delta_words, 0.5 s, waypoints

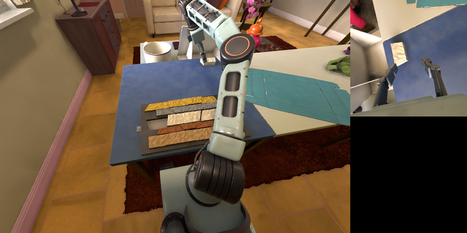R 176 366 745, 43 88 20, 12 17 -98, 77. Base. Camera 1253, 0 81 59, 100 0 0

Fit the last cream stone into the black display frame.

R right 32 down 14 away 45 tipaway 3 tipright 3
